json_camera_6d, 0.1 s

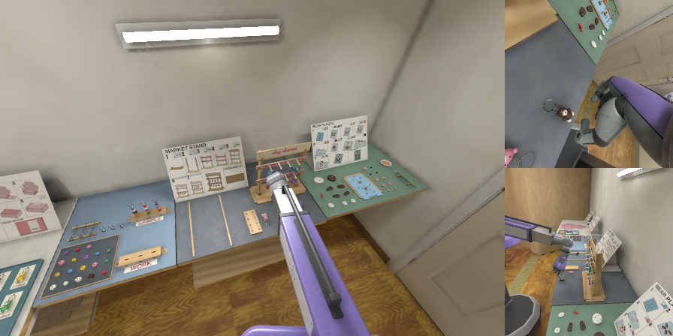R 186 236 947, -10 92 38, 98 2 21, 18, tips 17 22 104, 17 74 105, 6 36 86, -8 32 78, -18 32 70. Base. Camera 877, 0 -74 -67
{"arm": {"position": [0.186, 0.236, 0.947], "rotation": [-0.188, -0.395, 0.899, 0.977, 0.021, 0.214], "gripper": 0.018, "thumb": [0.017, 0.022, 0.104], "index": [0.017, 0.074, 0.105], "middle": [0.006, 0.036, 0.086], "ring": [-0.008, 0.032, 0.078], "little": [-0.018, 0.032, 0.070]}, "base": [0.000, 0.000, 0.000]}

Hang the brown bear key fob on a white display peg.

{"arm": {"position": [0.180, 0.251, 0.950], "rotation": [-0.289, -0.303, 0.908, 0.953, -0.179, 0.244], "gripper": 0.018, "thumb": [0.017, 0.022, 0.104], "index": [0.018, 0.074, 0.105], "middle": [0.006, 0.036, 0.086], "ring": [-0.008, 0.032, 0.077], "little": [-0.018, 0.032, 0.070]}, "base": [0.000, 0.000, 0.000]}
